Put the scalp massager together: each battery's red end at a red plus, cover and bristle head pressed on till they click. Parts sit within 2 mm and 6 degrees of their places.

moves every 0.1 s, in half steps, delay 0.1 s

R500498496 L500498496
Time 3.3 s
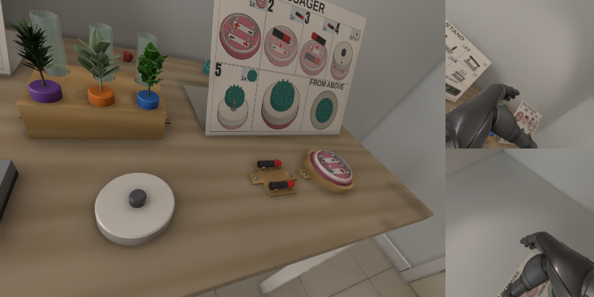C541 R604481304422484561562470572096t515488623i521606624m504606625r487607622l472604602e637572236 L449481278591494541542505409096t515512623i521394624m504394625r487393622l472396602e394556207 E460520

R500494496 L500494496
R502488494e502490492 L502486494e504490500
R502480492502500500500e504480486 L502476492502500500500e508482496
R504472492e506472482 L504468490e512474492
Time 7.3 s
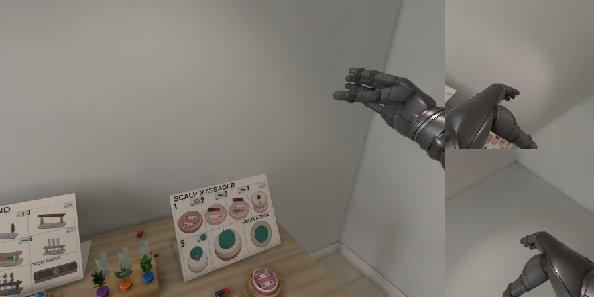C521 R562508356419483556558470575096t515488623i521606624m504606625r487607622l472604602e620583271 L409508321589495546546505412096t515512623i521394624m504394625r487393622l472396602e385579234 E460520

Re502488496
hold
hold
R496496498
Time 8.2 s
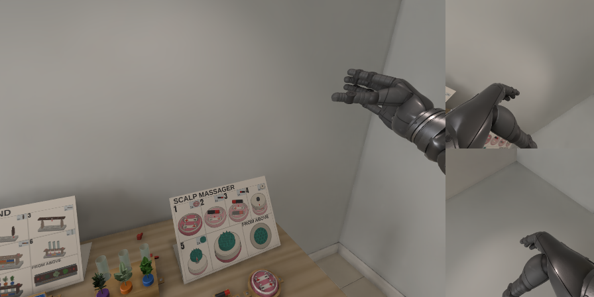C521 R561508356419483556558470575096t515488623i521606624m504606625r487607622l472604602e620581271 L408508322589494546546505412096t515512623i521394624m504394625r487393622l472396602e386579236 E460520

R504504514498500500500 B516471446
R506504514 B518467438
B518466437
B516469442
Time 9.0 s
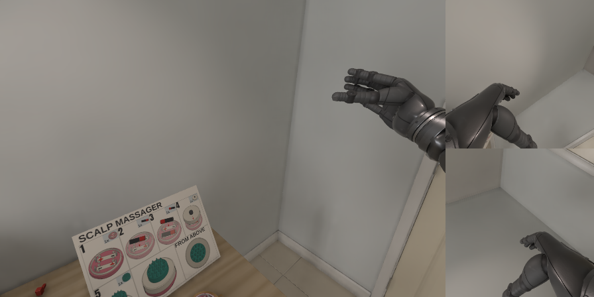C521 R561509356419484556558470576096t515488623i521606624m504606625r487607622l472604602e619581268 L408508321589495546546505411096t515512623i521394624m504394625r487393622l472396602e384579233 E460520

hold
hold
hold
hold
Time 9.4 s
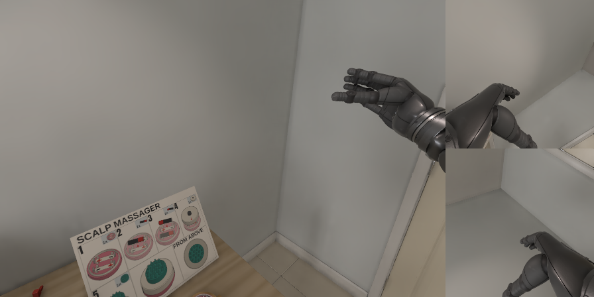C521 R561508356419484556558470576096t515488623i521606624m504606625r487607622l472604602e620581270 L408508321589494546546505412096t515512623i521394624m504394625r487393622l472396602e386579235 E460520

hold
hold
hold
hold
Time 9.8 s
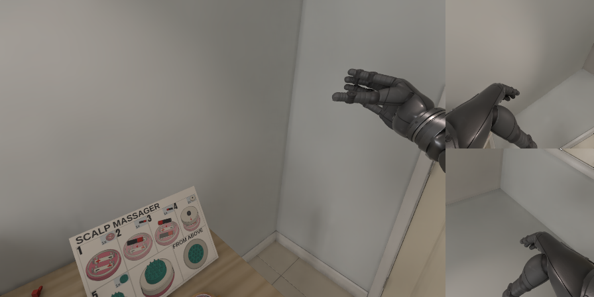C521 R561508356419483556558470576096t515488623i521606624m504606625r487607622l472604602e620581269 L408508322589495546546505412096t515512623i521394624m504394625r487393622l472396602e385579235 E460520

hold
E508509
E530533
E559564
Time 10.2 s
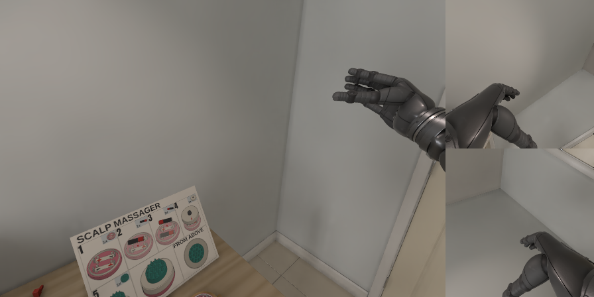C522 R564508355420483557560470575096t515488623i521606624m504606625r487607622l472604602e621580268 L410507323589495545545505411096t515512623i521394624m504394625r487393622l472396602e386578237 E461522

E583590
E591599
E579586
E551556
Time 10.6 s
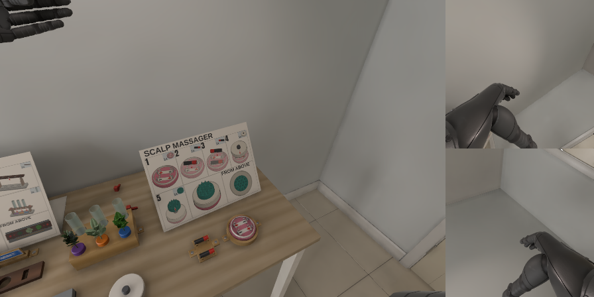C540 R597500334439484577578470555096t515488623i521606624m504606625r487607622l472604602e628573234 L441500346598494518518505402096t515512623i521394624m504394625r487393622l472396602e393571270 E477539

hold
hold
hold
hold
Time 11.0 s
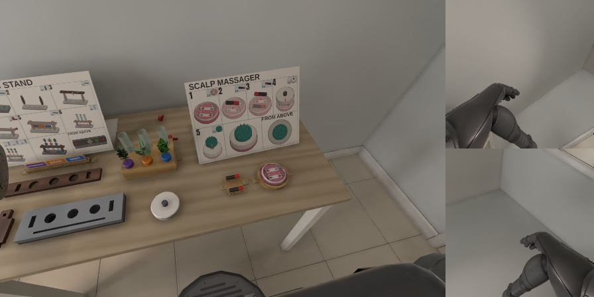C551 R614496318453484587586470541096t515488623i521606624m504606625r487607622l472604602e627569214 L462496357600494501501505400096t515512623i521394624m504394625r487393622l472396602e402567290 E487550

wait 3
Ri499500500m500493500r500499500
Ri497500500m500467494r500480501l501492504
Ri495500500m501445473r501448487l503463506
Ri495500500m502449457r502438457l507439486
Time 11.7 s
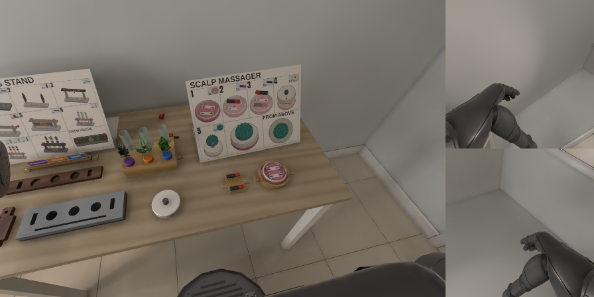C551 R614496318453484587586470541092t515488623i519606624m504583623r487594623l472599605e627569214 L462496357600494501501505400096t515512623i521394624m504394625r487393622l472396602e402567290 E488551

Rm502473461r502459447l506447460
Rm501492478r502486461l505474456
Rm500498492r501499488l500496474
Rm500499495r500500498l500500492
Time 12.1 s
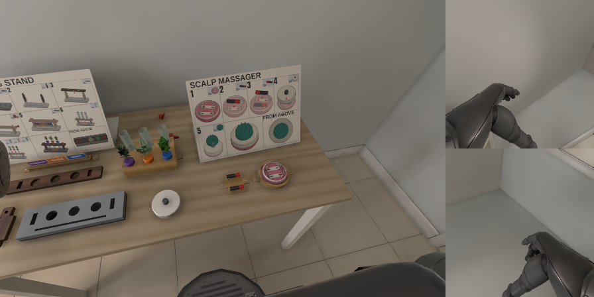C551 R614496318453484587586470541072t515488623i515605624m506544579r490540569l479538567e627569214 L462496357600494501501505400096t515512623i521394624m504394625r487393622l472396602e402567290 E488551

Rr500500498
R490508505498498496500t500504501i500491502r500500496l500500496
R465536520491492483500t500509502i500485502r500500497l500501496
R440560532484488473500t500511501i500484501
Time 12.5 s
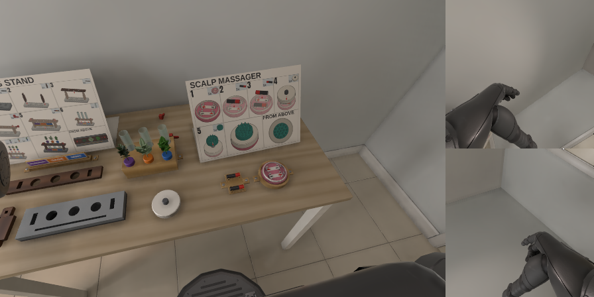C551 R613498319452486587585468542067t515490624i515600625m506543575r490540567l478538561e627569214 L462496357600494501501505400096t515512623i521394624m504394625r487393622l472396602e402567290 E488551

R431570536482486469500t500513500i500488500
R429572537482484469500t500510500i500489500
R429572539482484469500t500511500i500488500
R429572539482486469500t500512500i500489500
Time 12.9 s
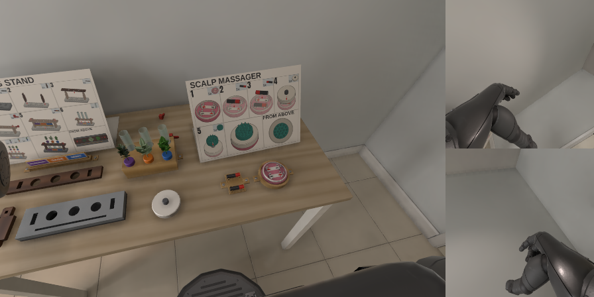C551 R599514327442510581572458556043t515505625i515583626m506543575r490540566l478539560e627564212 L462496357600494501501505400096t515512623i521394624m504394625r487393622l472396602e402567290 E488551

R429572537482486469500t500511500i500488500
R429572537482484469500t500510500i500489500
R427570537482484467500t500509500i500494500
R427572537482486467500t500510500i500496500
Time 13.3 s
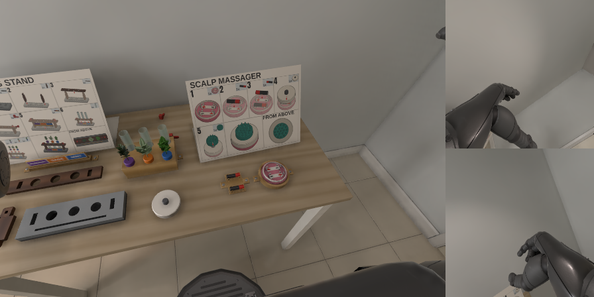C551 R583533337439537570552453571021t515519625i515568626m506543575r490540566l478539560e631555220 L462496357600495501501505400096t515512623i521394624m504394625r487393622l472396602e402567290 E488551

R427572539480486469500t500501499i500495499
R429572539480486469500t501514496i502482494m500501498r500500498l501500498
R429574535482486469500t500503500i499500500m500501500r500501500l501500500
R430576531484486469500t500507499i500495499m500500499
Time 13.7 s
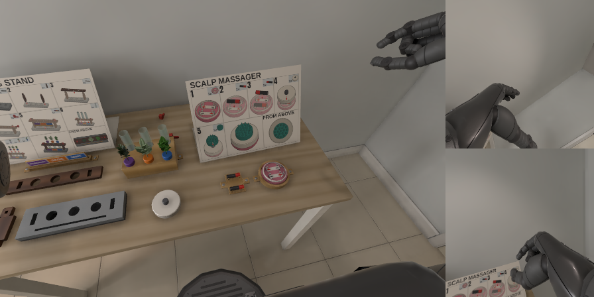C551 R570548344442558558536454581006t516529623i516557623m506544573r490540565l479539559e634551233 L462496357600494501501505400096t515512623i521394624m504394625r487393622l472396602e402567290 E488551

R430578529484486471500t499494502i499509503m500500501r500500501l500500501
R430580525484488471500t499499501
R430584521484488473500
R435582516486488473500t500501500
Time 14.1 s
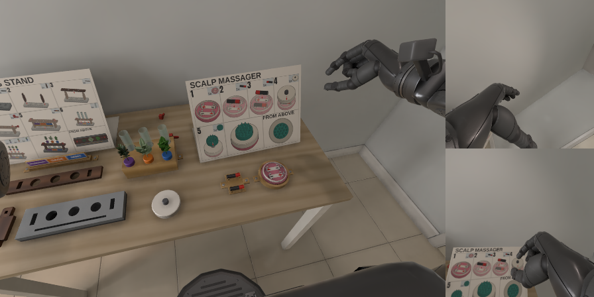C551 R556567351451576543518460590012t515527624i516564625m506544574r490540566l479539560e635549254 L462496357600495501501505400096t515512623i521394624m504394625r487393622l472396602e402567290 E488551

R441578512488490475500
R445576508487490477500
R448574505489490481500
R448574501489492481500e465520572
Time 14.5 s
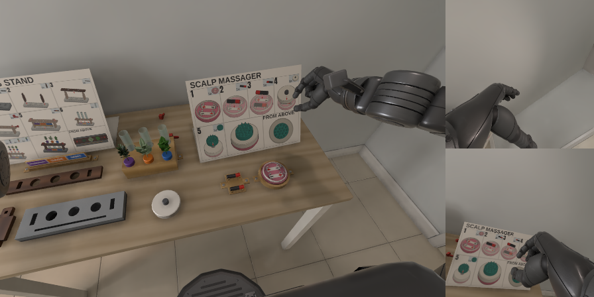C551 R544587354463588530503469595011t515528624i516565626m506544574r490540566l479539560e630554277 L462496357600494501501505400096t515512623i521394624m504394625r487393622l472396602e402567290 E488551

R450574499489492481500e463518568
R450574497491492481500
R454576495491492483500
R455576491491492485500
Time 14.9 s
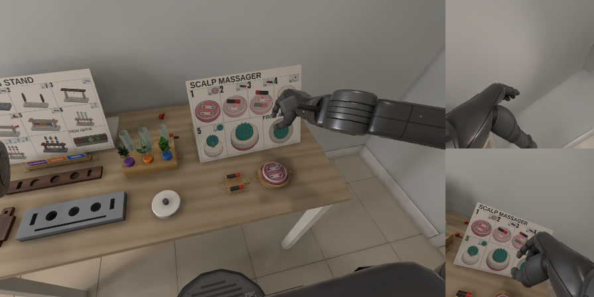C551 R535602354472594521494476597011t515528624i516565626m506544574r490540566l479539560e624557288 L462496357600494501501505400096t515512623i521394624m504394625r487393622l472396602e402567290 E488551

R457578489493494485500
R457578489493494485500
R457578487493494485500e449532545
R457580487493494485500e447530543
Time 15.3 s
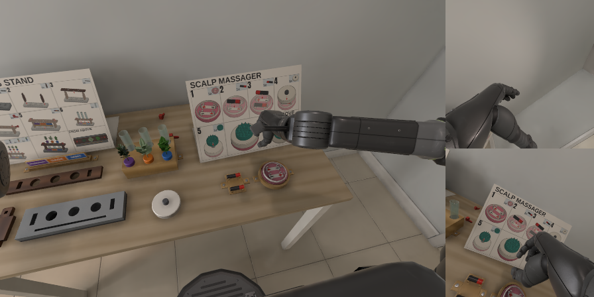C552 R525621353482598512487485598011t515528624i516565626m506544574r490540566l479539560e613566302 L462496357600494501501505400096t515512623i521394624m504394625r487393622l472396602e402567290 E488551

R457578487493494485500
R459580487491494485500
R459580485491492485500
R459578485493492485500
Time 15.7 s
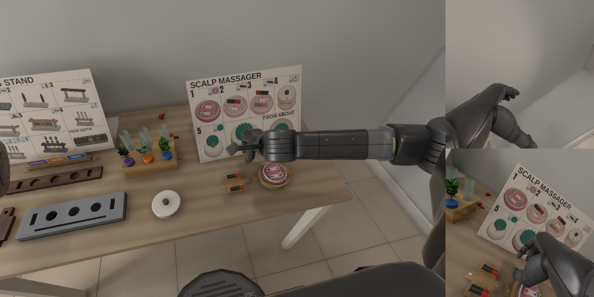C552 R516639350492600505481494598011t515528624i516565626m506544574r490540566l479539560e601575310 L462496357600494501501505400096t515512623i521394624m504394625r487393622l472396602e403567290 E488551

R459578487493494487500e436536524
R463568489495496490500
R478538493496496494500
hold
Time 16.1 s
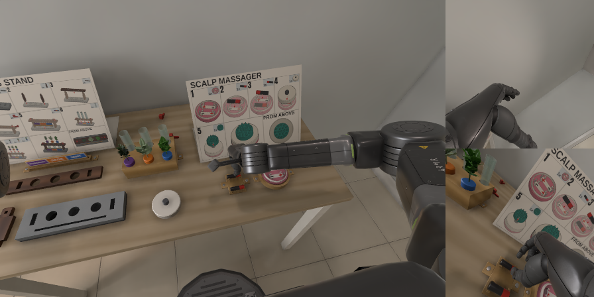C552 R509653348500600500476500597011t515528624i516565626m506544574r490540566l479539560e591581314 L462496357600494501501505400096t515512623i521394624m504394625r487393622l472396602e403567289 E488551

hold
hold
hold
hold
hold
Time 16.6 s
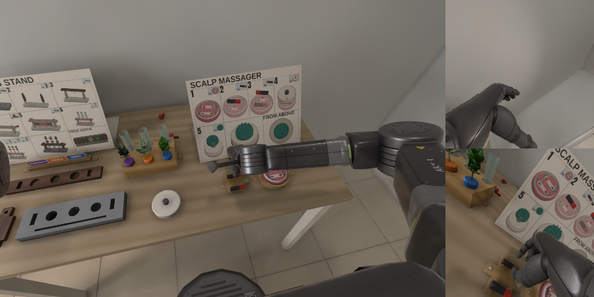C552 R509653349500600500476500597011t515528624i516565626m506544574r490540566l479539560e591581314 L462496357600494501501505400096t515512623i521394624m504394625r487393622l472396602e403567290 E488551

R500496498
hold
hold
hold
R502512498502502498500
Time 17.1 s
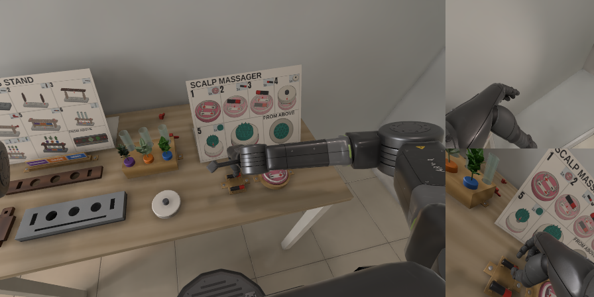C552 R509653349500600500476500597011t515528624i516565626m506544574r490540566l479539560e591581314 L462496357600494501501505400096t515512623i521394624m504394625r487393622l472396602e403567290 E488551

R504524496
R502534496
R500534498t500503500i500496500
R500524498t500505500i500494500
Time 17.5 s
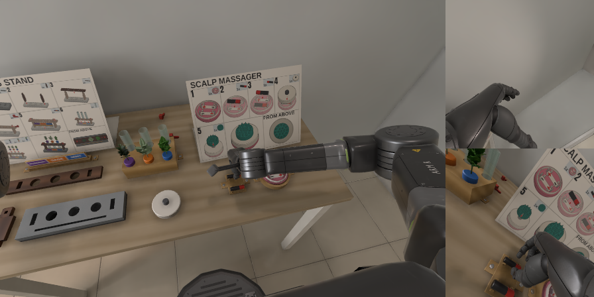C552 R510658348501600500477500597011t515528624i516565626m506544574r490540566l479539560e590583313 L462496357600494501501505400096t515512623i521394624m504394625r487393622l472396602e403567290 E488551

R500512498i500494500
R500504498t500504500i500494500
Rt500504500i501494500
Rt500505500i500498499
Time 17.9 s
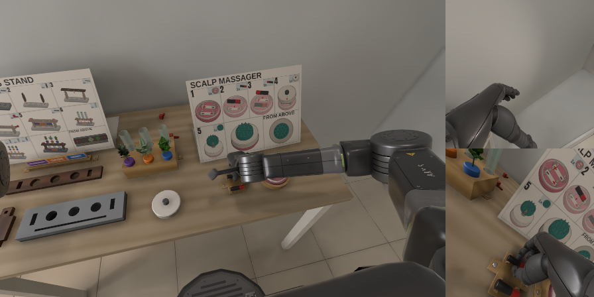C551 R510661349501600500477500597005t515532624i515559626m506544574r490540566l479539560e589585313 L462496357600494501501505400096t515512623i521394624m504394625r487393622l472396602e403567290 E488551

Rt501504499i501494498
Rt501508497i502489496m500500497r500500498l500500498
Rt501509497i502488496r500500497
R502498496t501506498i502491497m500500497r500500497l501500497
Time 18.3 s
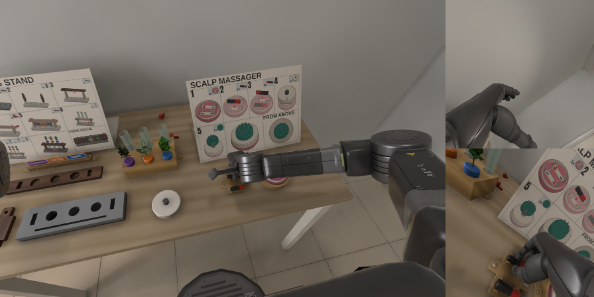C551 R510661349500600501477500597003t515533625i516558626m506544574r490540565l479539559e589585313 L462496357600494501501505400096t515512623i521394624m504394625r487393622l472396602e403567290 E488551

R504480496t501507498m500500497r500500497
R508460497t501508498i502490497m500500497r500500497l501500498e512474507
R528452498500500496500t500510497i501489496m500500497r500500497l500500498
R552460499503500492500
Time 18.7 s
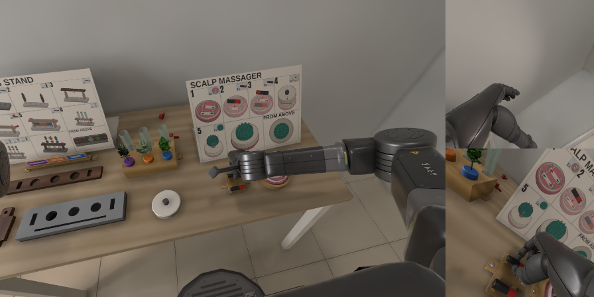C552 R511657348501600501477500597002t515533624i517557626m506544570r490540562l479539556e591583313 L462496357600494501501505400096t515512623i521394624m504394625r487393622l472396602e403567290 E488551

R574466501503500490500t501512496i501488496m500500497r500501497l500500498
R586470502503500488500
R592480500503500486500m500500497l500501498
R592492498505500486500m500500497r499501498l500501498e556470468
